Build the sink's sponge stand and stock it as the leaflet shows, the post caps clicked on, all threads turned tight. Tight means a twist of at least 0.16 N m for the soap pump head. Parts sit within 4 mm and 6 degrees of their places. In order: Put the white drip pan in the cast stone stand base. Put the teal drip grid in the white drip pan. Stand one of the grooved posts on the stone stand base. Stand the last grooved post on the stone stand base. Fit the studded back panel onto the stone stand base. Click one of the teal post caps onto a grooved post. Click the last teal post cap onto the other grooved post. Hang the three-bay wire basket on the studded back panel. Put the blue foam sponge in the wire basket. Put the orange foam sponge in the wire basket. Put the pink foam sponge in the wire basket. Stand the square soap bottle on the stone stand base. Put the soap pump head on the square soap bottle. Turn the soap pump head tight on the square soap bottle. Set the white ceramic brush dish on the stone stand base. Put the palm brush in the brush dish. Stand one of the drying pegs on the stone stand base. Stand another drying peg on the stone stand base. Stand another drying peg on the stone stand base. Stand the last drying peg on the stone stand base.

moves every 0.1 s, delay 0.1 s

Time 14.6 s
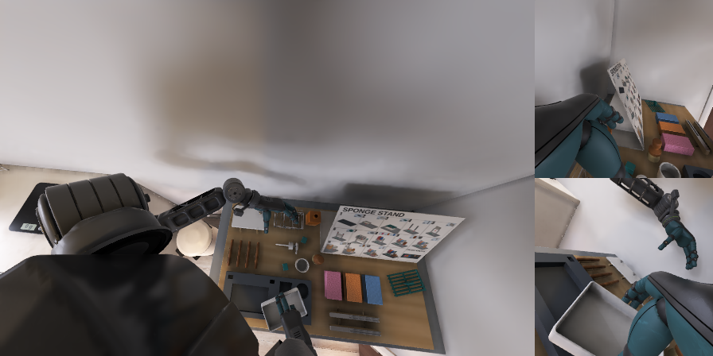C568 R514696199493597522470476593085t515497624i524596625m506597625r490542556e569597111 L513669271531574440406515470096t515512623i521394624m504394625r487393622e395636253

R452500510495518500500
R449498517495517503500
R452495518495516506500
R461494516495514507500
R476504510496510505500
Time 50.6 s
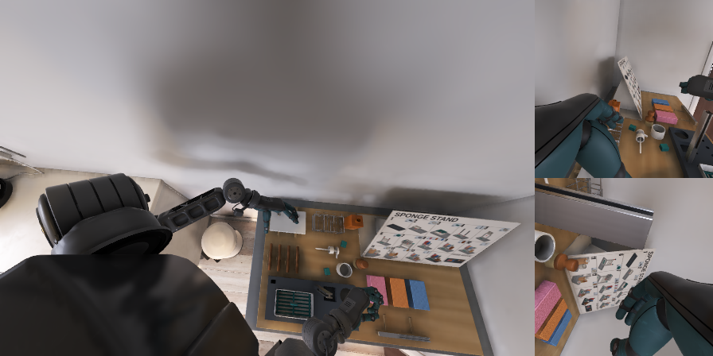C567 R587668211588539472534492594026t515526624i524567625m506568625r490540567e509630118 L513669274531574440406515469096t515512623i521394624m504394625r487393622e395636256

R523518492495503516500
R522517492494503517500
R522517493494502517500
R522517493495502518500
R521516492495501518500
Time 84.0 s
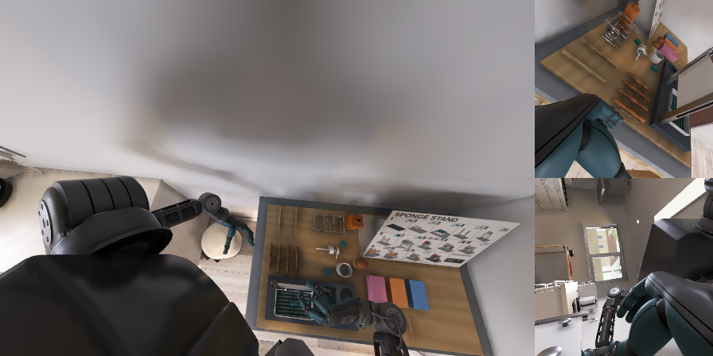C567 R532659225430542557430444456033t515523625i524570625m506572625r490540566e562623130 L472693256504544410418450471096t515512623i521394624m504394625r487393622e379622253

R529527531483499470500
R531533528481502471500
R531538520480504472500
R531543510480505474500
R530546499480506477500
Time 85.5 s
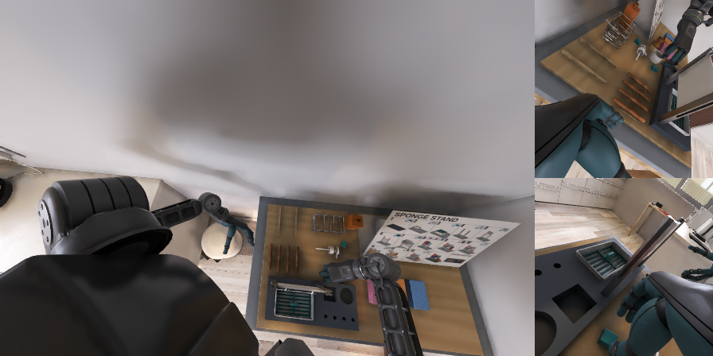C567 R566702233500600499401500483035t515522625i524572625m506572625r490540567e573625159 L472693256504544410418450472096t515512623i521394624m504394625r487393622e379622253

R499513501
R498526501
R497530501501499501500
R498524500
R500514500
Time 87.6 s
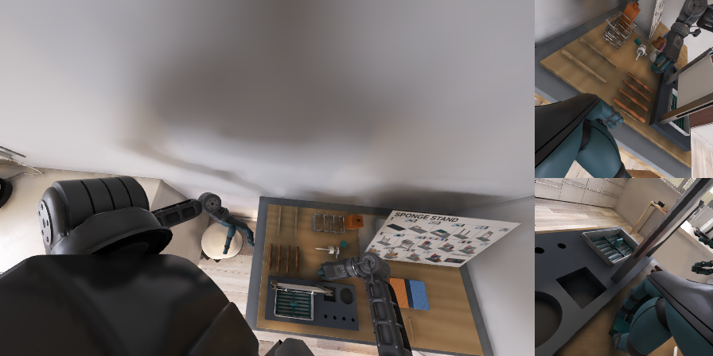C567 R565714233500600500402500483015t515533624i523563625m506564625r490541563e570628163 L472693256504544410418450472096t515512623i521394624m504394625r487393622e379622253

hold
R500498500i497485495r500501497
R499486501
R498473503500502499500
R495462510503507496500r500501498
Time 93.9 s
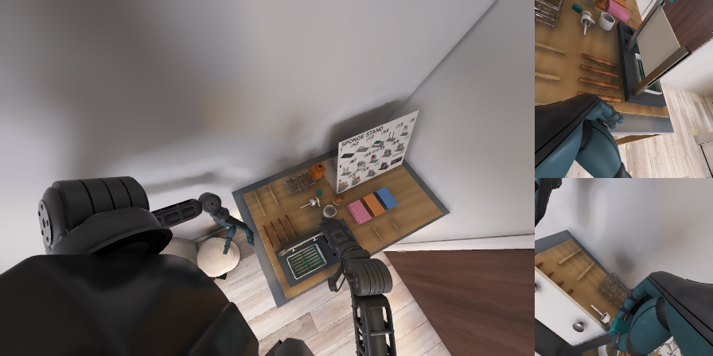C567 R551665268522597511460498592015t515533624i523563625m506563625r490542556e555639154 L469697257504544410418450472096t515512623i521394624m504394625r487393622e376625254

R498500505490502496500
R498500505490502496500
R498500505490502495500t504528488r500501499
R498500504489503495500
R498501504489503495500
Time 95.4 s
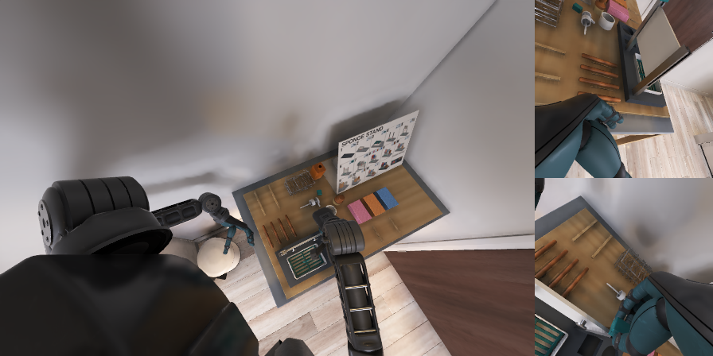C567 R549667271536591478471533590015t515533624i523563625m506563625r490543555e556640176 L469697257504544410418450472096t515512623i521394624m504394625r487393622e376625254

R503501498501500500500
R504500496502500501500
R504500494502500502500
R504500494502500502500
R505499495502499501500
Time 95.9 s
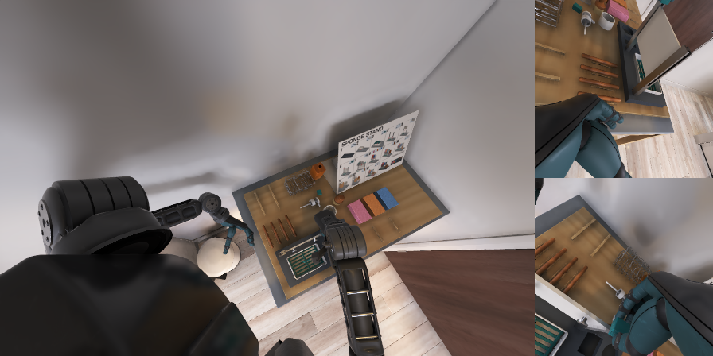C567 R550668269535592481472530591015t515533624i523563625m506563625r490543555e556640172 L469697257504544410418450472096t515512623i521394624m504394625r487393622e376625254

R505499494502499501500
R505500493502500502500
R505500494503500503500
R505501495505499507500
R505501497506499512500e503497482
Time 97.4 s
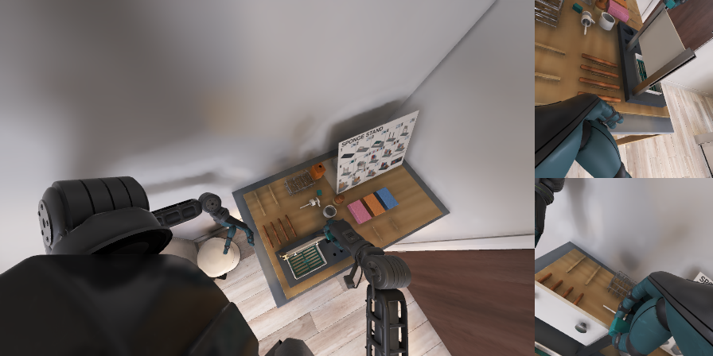C567 R555669265500600503463497593015t515533624i525563625m506563625r490543555e556638155 L469697257504544410418450472096t515512623i521394624m504394625r487393622e376625254

R498501502499500498500t504532486i496483493m499483492
R496501504500500498500
R496501505500500498500
R496501505500500498500
R498503503500500498500
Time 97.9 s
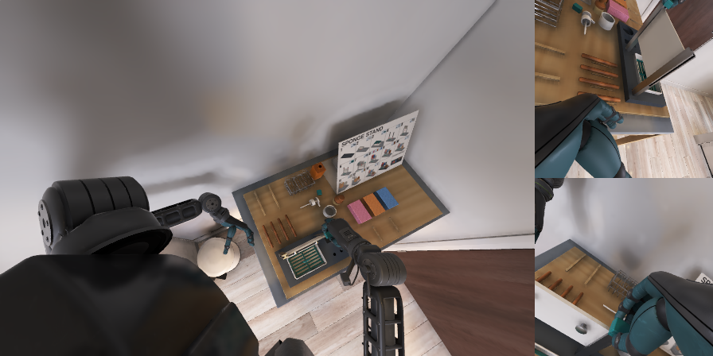C567 R553670267503600503463499593015t515533624i524562625m507563624r490543555e556639157 L469697257504544410418450472096t515512623i521394624m504394625r487393622e376625254

R499505501
R500506500
R500508499
R499510499
R499512498
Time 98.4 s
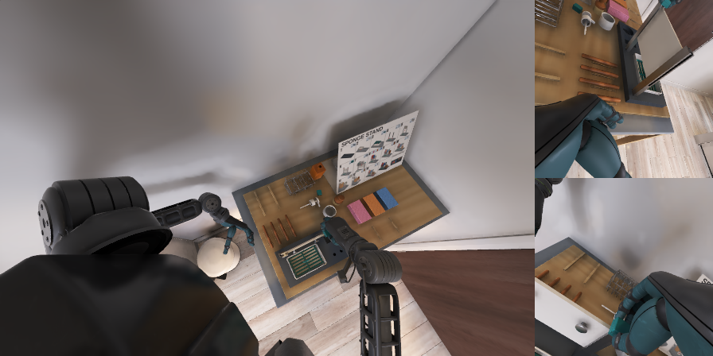C567 R553670268505600503463499593015t515533624i524562625m507563624r490543555e555639157 L469697257504544410418450472096t515512623i521394624m504394625r487393622e376625254

R499514498t505533485
R500516497t505535484m499486494
R500518497
R499519496
R499520496
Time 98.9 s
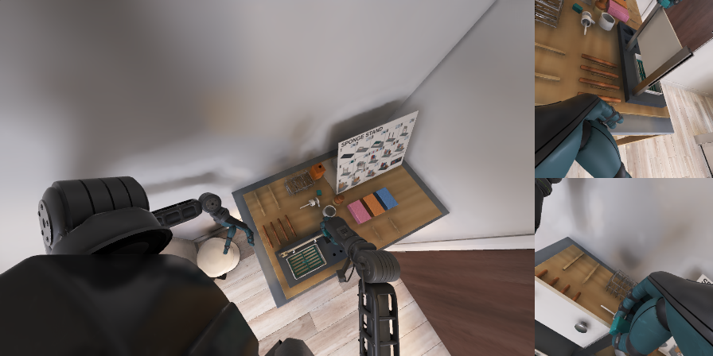C567 R553671269505600504463498593014t515533624i524562624m507562623r490543555e555640157 L470697257504544410418450472096t515512623i521394624m504394625r487393622e376625254

R499500499500500500500
hold
Rt504529486i497483494m498485494
hold
hold
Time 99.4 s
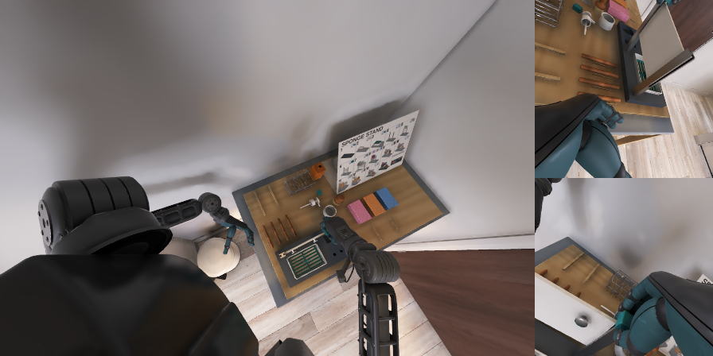C567 R553672269505600505463497593008t515538623i523561624m507561624r490543555e554640157 L469697257504544410418450472096t515512623i521394624m504394625r487393622e376625254

hold
Rt502517494i499490497m500492497
Rt500502500i500499500m500499500
Rt500498500i500502500m500502500
Rt500497500i500504500m500504500
Rt500490500i500509500m500509500r500499502
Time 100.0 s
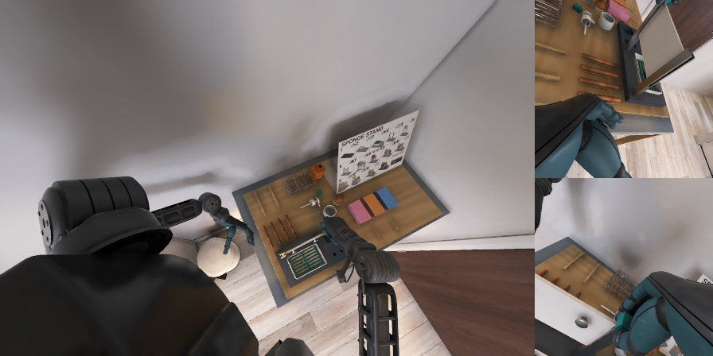C567 R553672269505600505463497593012t515535624i523562625m506562625r490543555e554640157 L469697257504544410418450472096t515512623i521394624m504394625r487393622e376625254

Rt500487500i500512500m500511500r500498506
Rt501488500i501508500m500509500r500497507
Rt500495500i501501500m500502500r500498506
Rr500499505
Rt500501500m500498500
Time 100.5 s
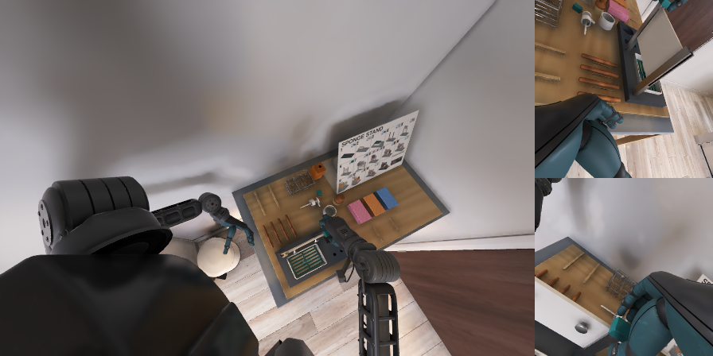C567 R553671269505600505463498593038t515521624i524573625m506574625r490540562e554640157 L469697257504544410418450472096t515512623i521394624m504394625r487393622e376625254

hold
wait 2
Li501500500r500507501
Li502500500m501500500r500533498
Lm502500500r502561474
Li502500500r502553453
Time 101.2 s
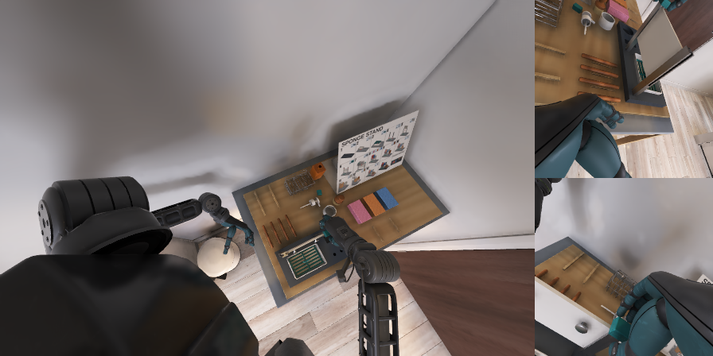C567 R553672269505600504463498593035t515522624i524571625m506572625r490540566e554640157 L469697257504544410418450472096t515512623i523395624m505394625r487418621e376625254

Lr504527452
Lr501506475
hold
Lr500500495
R500494500 L506500505502500499500t500490501i500514501m500511500
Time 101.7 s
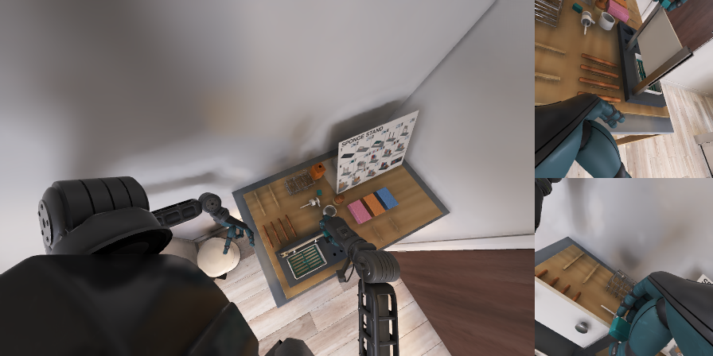C567 R553672269505600504463498593035t515522624i524571625m506572625r490540566e554640157 L469697257504544410418450472096t515512623i524395624m506394625r490460570e376625254

R500481500 L517501514506500497500t500488501i500515501m500512500
R507470500501501499500 L530501524510499495500t500486501i500512500m500512500
R520468499504503496500 L540501531513499494500t500488500i500511500m500512500
R529474497505504494500 L545501535514500493500t500488500i500512500m500512500
R530482496504504494500 L547502536515501493500t500488500i500512500m500512500e530524516
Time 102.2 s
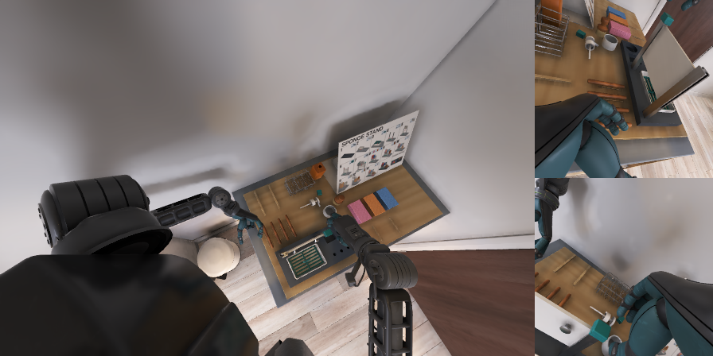C567 R558660268509599508466496594035t515522624i524571625m506572625r490540566e557638158 L483698268508557418415461465066t515494624i524415626m506412625r490460566e382631258

R522490496502503496500 L547502534516502493500t500489500i500511500m500512500e533523516
R511496497 L548502532516503494500t500490500i500505500m500510500e535522519
L549503532516505495500t500498500i500504500m500505500e537520522
L550503531516506496500t500497500m500503500
L550503530517506497500i500503500
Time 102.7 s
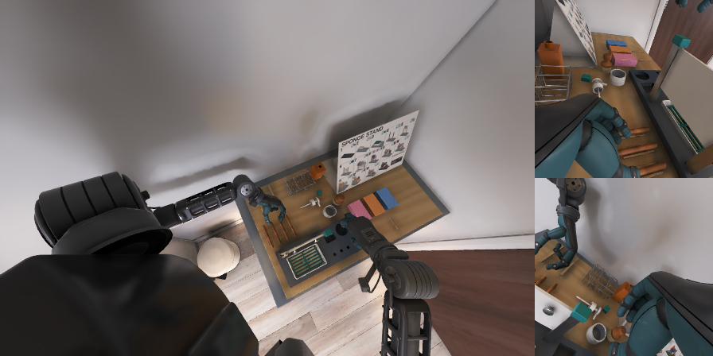C567 R566656267514599510468495595035t515522624i524571625m506572625r490540566e560636155 L506700285511575434410479462039t515481625i524427626m506427625r490460566e400643268

L550503529517506497500t501487498i499507499m500507498r500500498
L551503528517507497500t500498500i500499500m501500500r501500500
L551503528518507498500r500500501
L551504529519508498500i500496500m500497501r500500501
L550505528519509499500i500499500
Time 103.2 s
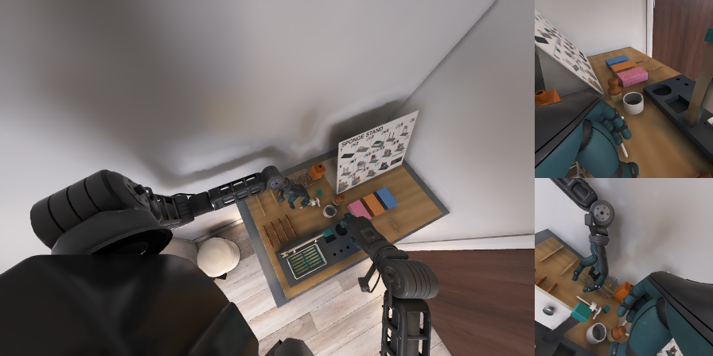C567 R566656267514599510468495595035t515522624i524571625m506572625r490540566e560636155 L533702302508591459405495470032t515476624i524429625m507429625r490460566e423649281

L550505529519510500500
L550504529519511502500
L545504528518511502500e547485527
L536503522515509502500e537484524
L522503515511506502500e524487518
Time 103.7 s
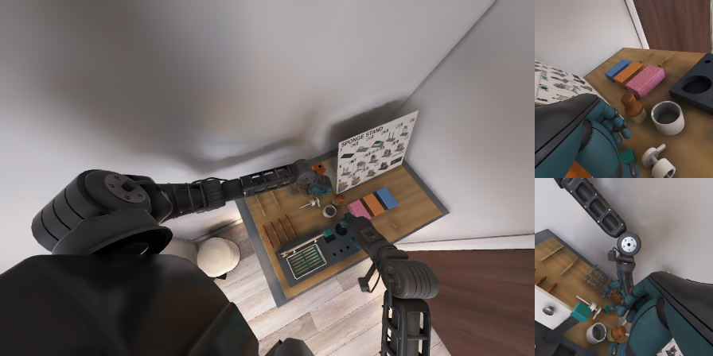C567 R566656267514599510468495595035t515522624i524571625m506572625r490540566e560636155 L561705319502600493401501490035t515478625i524428625m506428625r490460566e449645294

L511501506
R500500500
hold
hold
hold
L498515501
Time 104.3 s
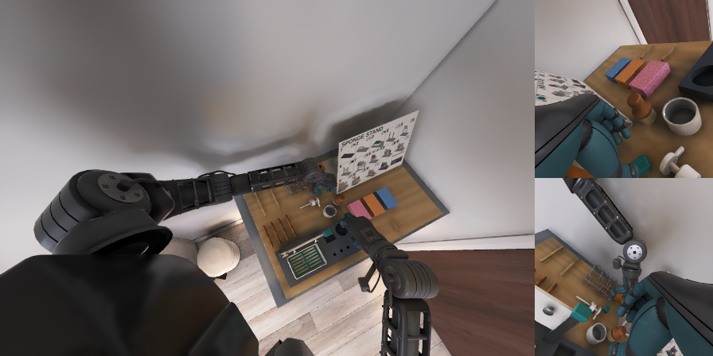C567 R566656267514599510468495595035t515522624i524571625m506572625r490540566e560636155 L565705322500600500400500493035t515478625i524428625m506428625r490460566e456641299

L497528501500499501500e504497504
L497532500e506496505
L499525502
L500515500
hold
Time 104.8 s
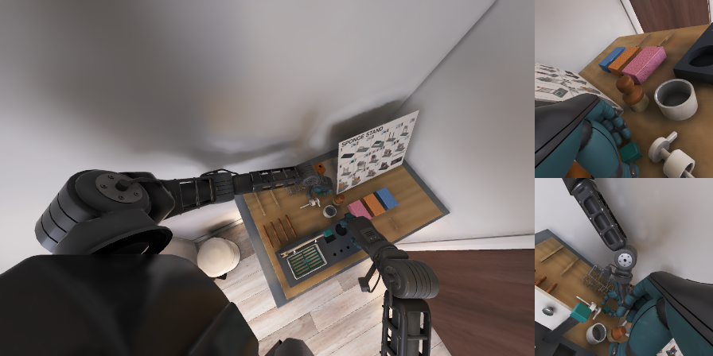C567 R566656267514599510468495595035t515522624i524571625m506572625r490540566e560636155 L564717323499600500400499492035t515478625i524428625m506428625r490460566e458640300

hold
Lt500494500i500505500m500505500
hold
Lt500495500i500505500m500505500
Lt500495500i500505500m500505500
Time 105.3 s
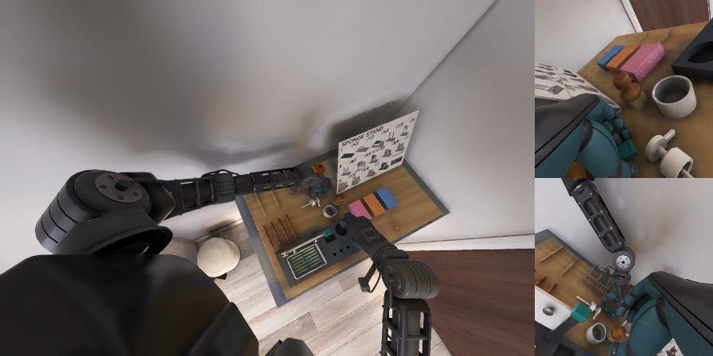C567 R566656267514599510468495595035t515522624i524571625m506572625r490540566e560636155 L564718323499600500400499492027t515474625i524432625m506432625r490460566e459640299

Lt500496500i500505500m500505500
Lt500496500i500505500m500505500
Lt500499500i500501500m500501500
Lt501488496i499505498m500505497r500500499
Lt502476491i498510496m500510495r500500497
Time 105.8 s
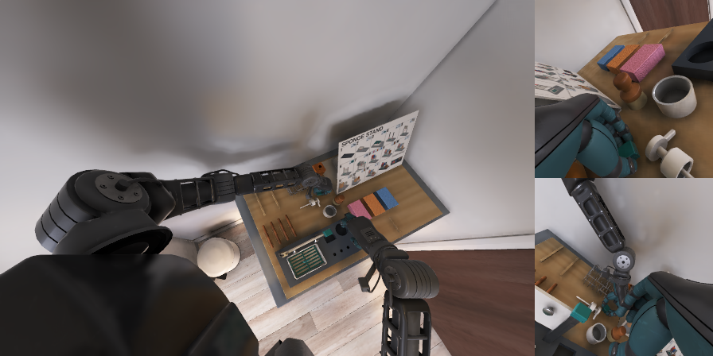C567 R566656267514599510468495595035t515522624i524571625m506572625r490540566e560636155 L564718323499600500400499492019t515471625i524437626m506437626r490460566e459640299

Lt503469486i498515494m499514493
Lt503471488r500500497
Li498515495m499515494r500500497
Lr500500497
Lr500500497
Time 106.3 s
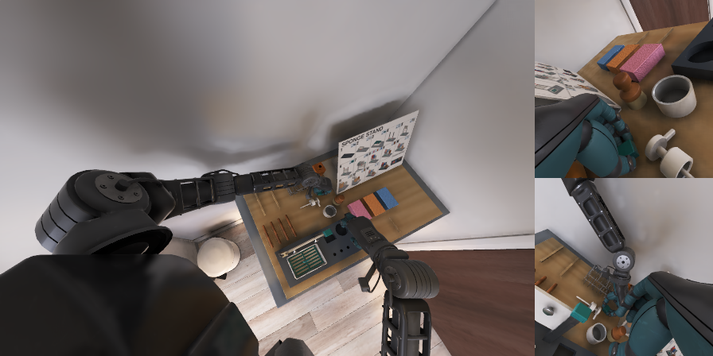C567 R566656267514599510468495595035t515522624i524571625m506572625r490540566e560636155 L564718323499600500400499492015t515468624i524438625m506438625r490460562e459640299

hold
L500498500r500499497
L500487499
L500476498501499501500
L500472490504497504500m500514493r500499499
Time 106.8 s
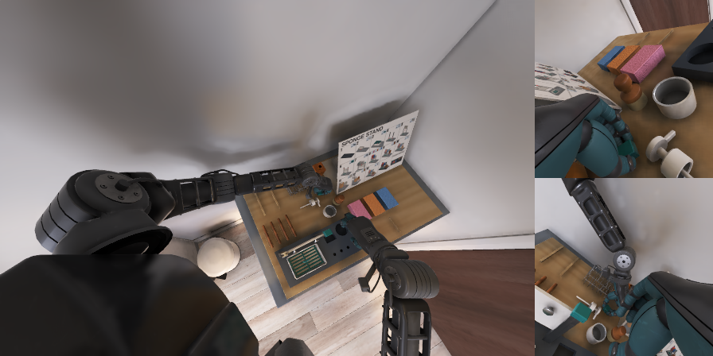C567 R566656267514599510468495595035t515522624i524571625m506572625r490540566e560636155 L564716322499600500400499492015t515468624i524438625m506438625r490459557e458640300

L499473481507495507500
L491473472508496512500
L483471469506497516500r500499499
L476469467500500519500
L473467466494503519500
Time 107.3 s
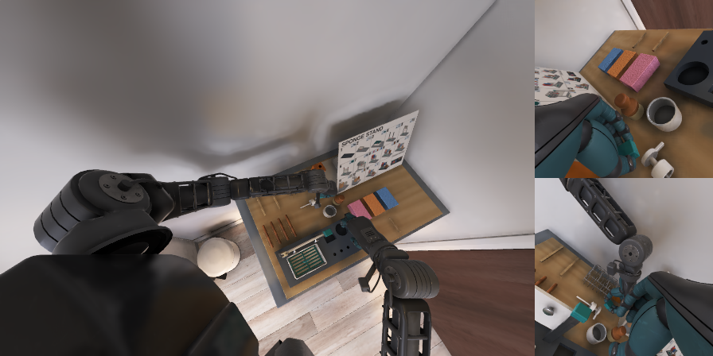C567 R566656267514599510468495595035t515522624i524571625m506572625r490540566e560636155 L560701313483598510402485485015t515468624i524438625m507438625r490458556e455642297

L471466467486506518500
L471466467478509515500
L473467468472512509500
L475469469470515503500
L475472471470516497500
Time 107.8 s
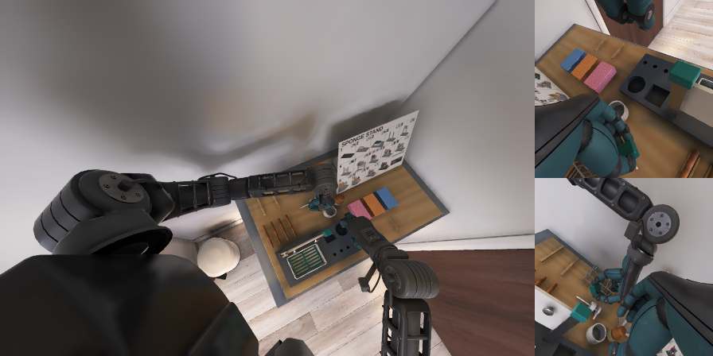C567 R566656267514599510468495595035t515522624i524571625m506572625r490540566e560636155 L544683294458590488409458506015t515468624i524438625m507438625r490457556e454642297

L476474472471517490500
L475476472473518485500
L474477470477519481500
L473478468481519478500
L472479466485520477500e472507481
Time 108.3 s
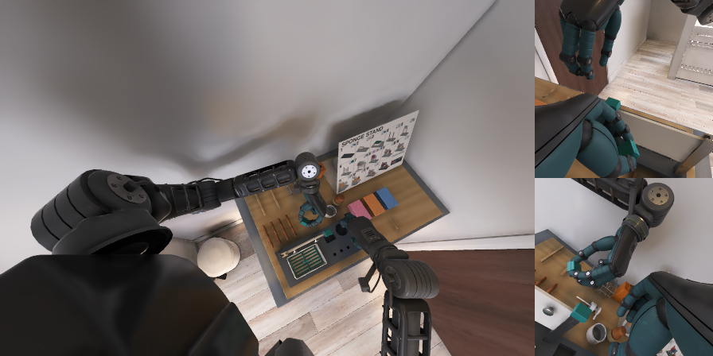C567 R566656267514599510468495595035t515522624i524571625m506572625r490540566e560636155 L531670278466584459414488549015t515468624i524438625m507438625r490457556e443646293

L472480464490521476500e474506481
L472482462495522475500e474504484
L473488464500521477500
L476496469503519481500
L485508480503512488500
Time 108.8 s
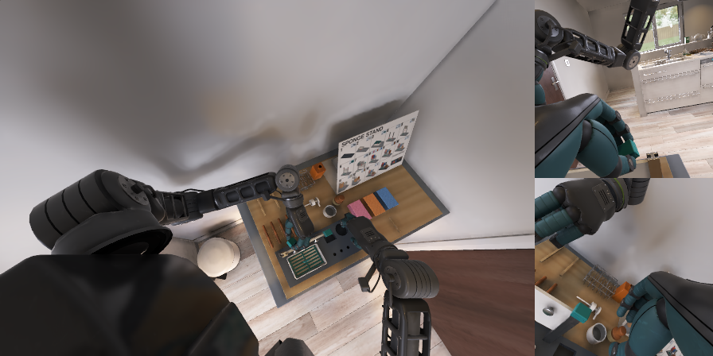C567 R566656267514599510468495595035t515522624i524571625m506572625r490540566e560636155 L517660259486589457443529577015t515468624i524438625m507438625r490457556e429649285

L493516490502506494500t504471487
L498513496
hold
hold
hold
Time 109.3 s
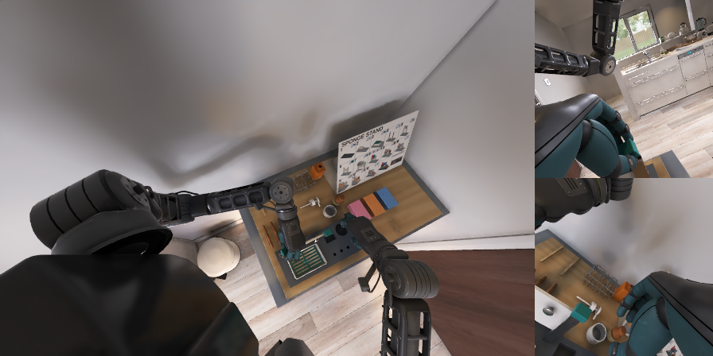C567 R566656267514599510468495595035t515522624i524571625m506572625r490540566e560636155 L513665253492592461456532584015t516467624i524438625m507438625r490457556e424649283

L500504501
L501507501500499500500
L501509500
L501509499500499500500
L500506499
L500503498
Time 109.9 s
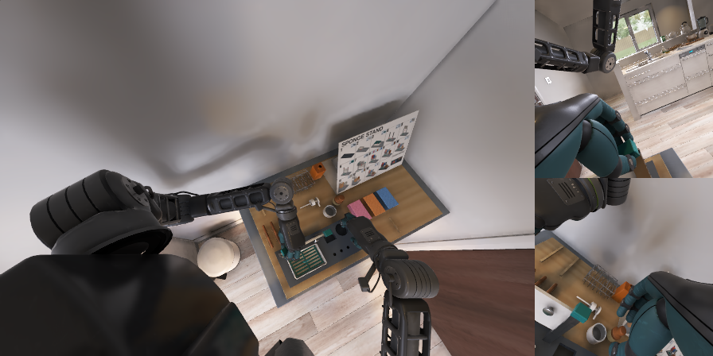C567 R566656267514599510468495595035t515522624i524571625m506572625r490540566e560636155 L514668253492592461455532584015t516467624i524438625m507438625r490457556e423649283

L498501496
L497500493500499500500
L498499493501499500500
L501499493502500500500
L502500494503501500500
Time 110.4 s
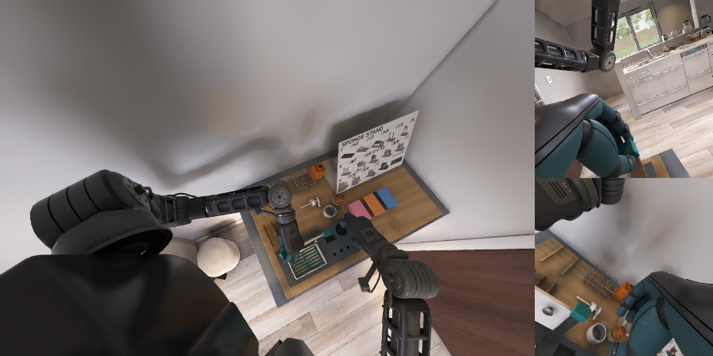C567 R566656267514599510468495595035t515522624i524571625m506572625r490540566e560636155 L513669251493592462454531583015t516467624i524438625m507438625r490457556e422649282

L502500495504501500500
L501500495508501498500e502501498
L500500495513501497500
L499501495516501496500
L499501495517502496500
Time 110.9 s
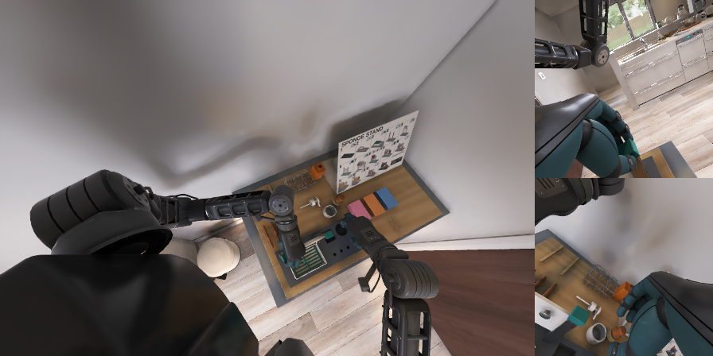C567 R566656267514599510468495595035t515522624i524571625m506572625r490540566e560636155 L514669248494596474456521587015t516468624i524438625m507438625r490457556e423649281

L499501495516502496500
L499501495515502497500
L499502497510501498500
Lt504472488i497515494m498515493
hold
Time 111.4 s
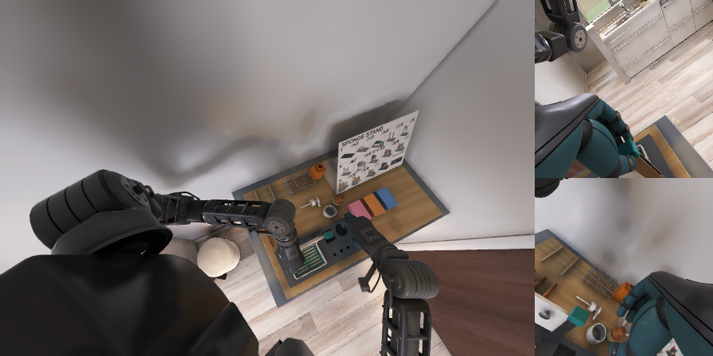C567 R566656267514599510468495595035t515522624i524571625m506572625r490540566e560636155 L513670247500600500460500591015t516468624i524438625m507438625r490457556e423648284

hold
L500500501499500499500t505468485i497517493m500516492
L499501503499500497500t504467485i498518493
L498501505499499496500i498518493
L498501506499499496500
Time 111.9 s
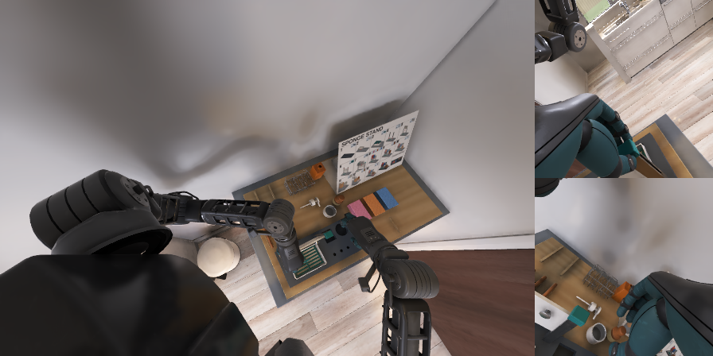C567 R566656267514599510468495595035t515522624i524571625m506572625r490540566e560636155 L513670248502600500460501591015t516468624i523438625m507438625r490457556e422648284

L498501506499500497500
L498502505499500497500
L499504503
L499506500
L500508500
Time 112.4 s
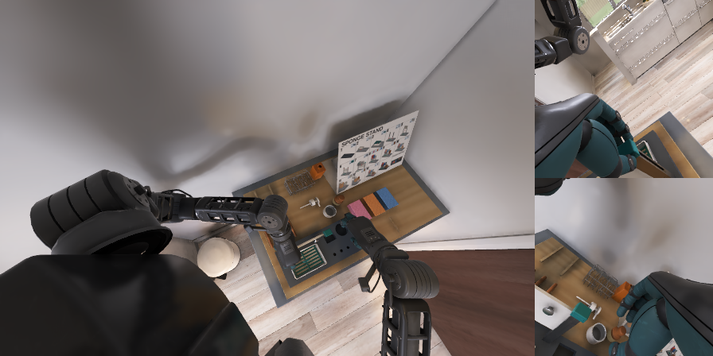C567 R566656267514599510468495595035t515522624i524571625m506572625r490540566e560636155 L513671250508600498459505591015t516468624i524438625m507438625r490457556e417647285

L499510500
L499512500
L499513500t503466484i497517494
L499515500
L498517501
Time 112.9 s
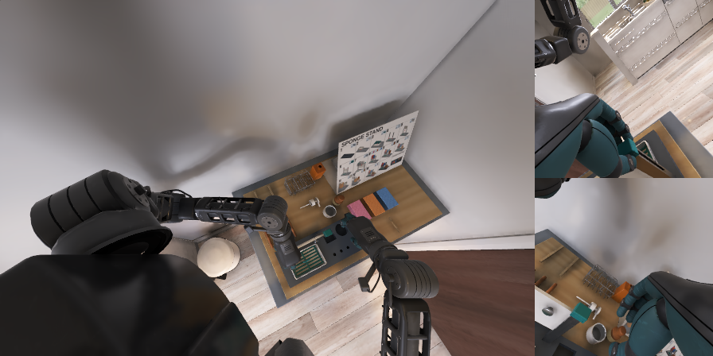C567 R566656267514599510468495595035t515522624i524571625m506572625r490540566e560636155 L513672250508600498459505591015t516468624i524438625m507438625r490457556e417647285

L498518501e496500495
L499500500500500500500e501500500
L500492498500500500500
Lt504471486i497516493m498516493
R500500500
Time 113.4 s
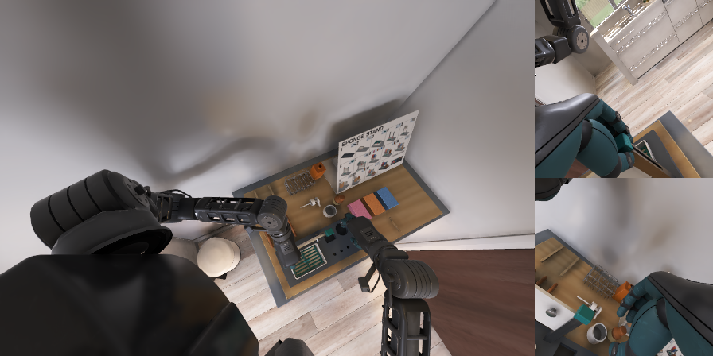C567 R566656267514599510468495595035t515522624i524571625m506572625r490540566e560636155 L513673250509600498459506591008t515463623i524440625m507440624r490457556e417647285

hold
hold
L500499501t503477490i499512495m500511495
L499499501500500501500t501492498i500504499m500504499
Lt500501500i500499500m500499500
Lt500503500i499497500m500497500
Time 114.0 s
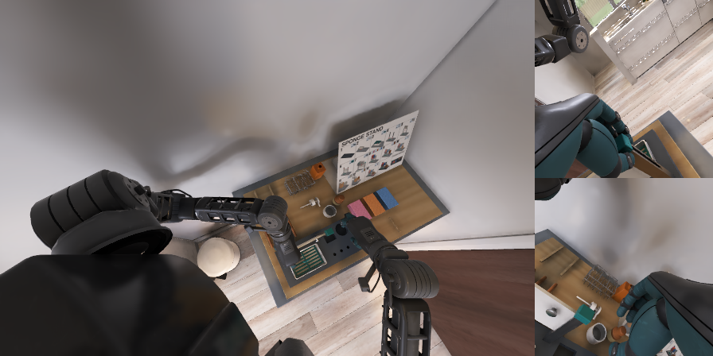C567 R566656267514599510468495595035t515522624i524571625m506572625r490540566e560636155 L513672250508600498459505591009t515464623i523440625m505440624r490457556e417647285

Lt500504500i499495500m500495500
Lt500512500i500489500m501489500r500502504
Lt500513500i501490500m501488500r500501505
Lt500509501i501495501m501493501r500501506
Lt500502501m501499501r500501506
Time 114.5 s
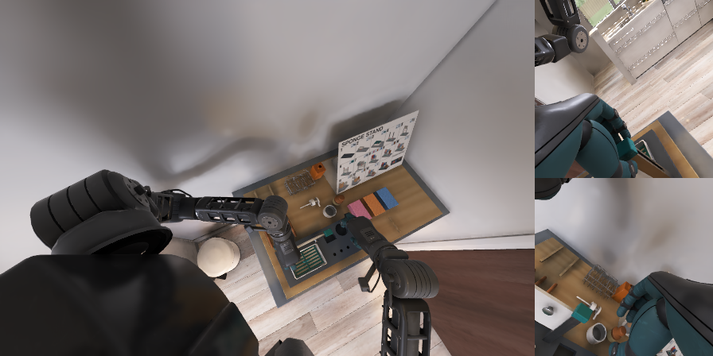C567 R566656267514599510468495595035t515522624i524571625m506572625r490540566e560636155 L513672250507600498459505591033t515476623i523429625m505429624r490458559e417647285

hold
Lr500501503
Lm500501500
hold
R502499499 L500498500
R509493493500501500500 L501488500
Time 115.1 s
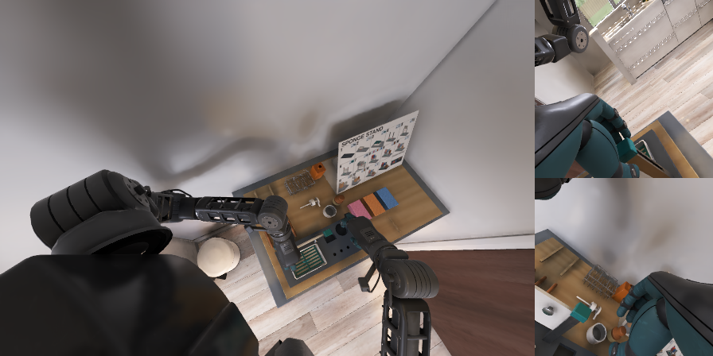C567 R566656267514599510468495595035t515522624i524571625m506572625r490540566e560636155 L513672250507600498459505591036t515479624i523428626m506428625r490460566e417647285

R517486487499503500500 L504478500499498502500t500506500i500495500m500494500
R520484484499504500500 L513478505497492507500t500509500i500491500m500490500
R517486486500503500500 L521484513495484512500m500492500
R510493491 L523493527495477514500
R503498497 L521500540497472514500e518502497
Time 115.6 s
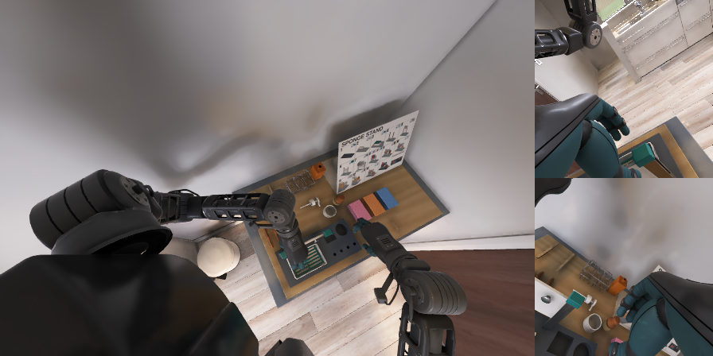C567 R572651262514599509472495596035t515522624i524571625m506572625r490540566e563633151 L516665252501600496452504587049t515485624i523421626m506421625r490460566e426648285

L518508549500469514500e513501499
L517513550503469513500e510500501
L516520550506470511500
L516525549508470509500
L515529548510471507500
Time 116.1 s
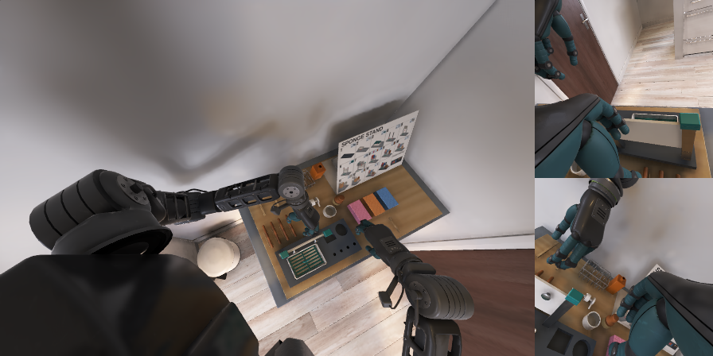C567 R574650261514599509473495596035t515522624i524571625m506572625r490540566e563633150 L526669276480597489412487546053t515487624i523419626m506419625r490460566e433649285

L514529548511473505500
L512529548512475502500
L511528549512477500500
L510527550511478496500
L510526551510479493500
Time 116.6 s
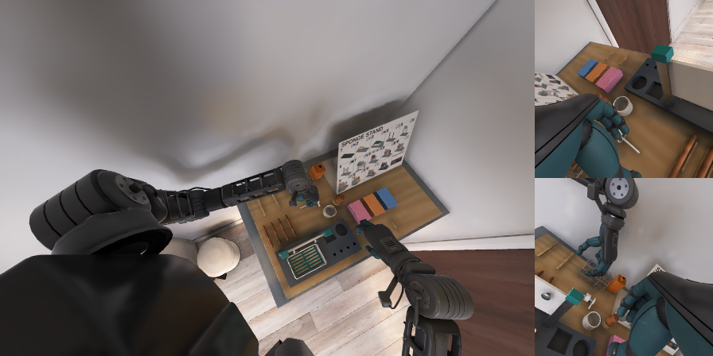C567 R574650261514599509473495596035t515522624i524571625m506572625r490540566e563633150 L532682299476597494403476501053t515487624i523419626m506419625r490460566e436649286

L508525551507481490500
L507522550505483487500
L504518543504487487500
L502513532502491489500
L501507517
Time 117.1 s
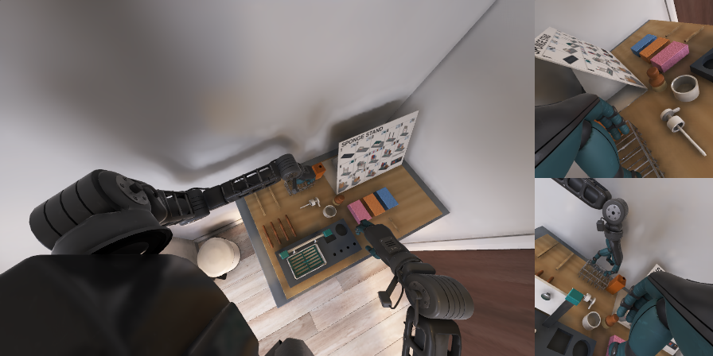C567 R574650261514599509473495596035t515522624i524571625m506572625r490540566e563633150 L538694326492600499407492465053t515487624i523419626m506419625r490460566e435649286

L500502506501499497500
L500500501501500499500
hold
hold
hold
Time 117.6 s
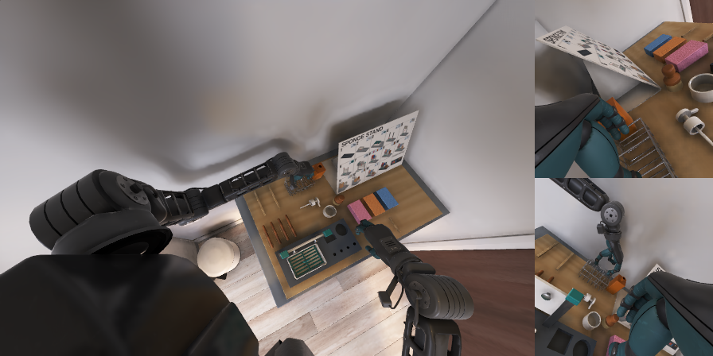C567 R574650261514599509473495596035t515522624i524571625m506572625r490540566e563633150 L538697333500600500409500459053t515487624i523419626m506419625r490460566e434649286

L499515499
L499528500
L499532499
L500525500500499500500
L500515500
